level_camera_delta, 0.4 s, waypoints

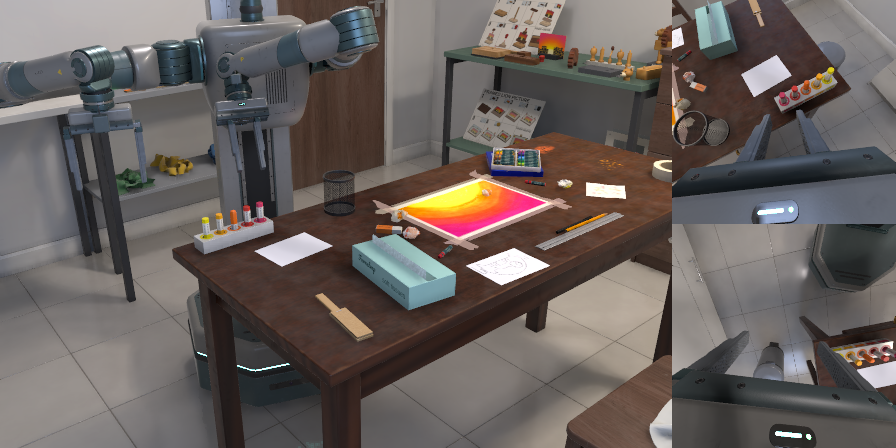R -517 518 1424, 0 100 0, 96 0 29, 128. L -222 543 1573, 17 82 -55, -96 0 -30, 46. Base. Camera 686, -1 41 91, 100 2 0

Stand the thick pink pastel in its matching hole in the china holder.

R500500500500500500500 L498493505501498501500 B499500500
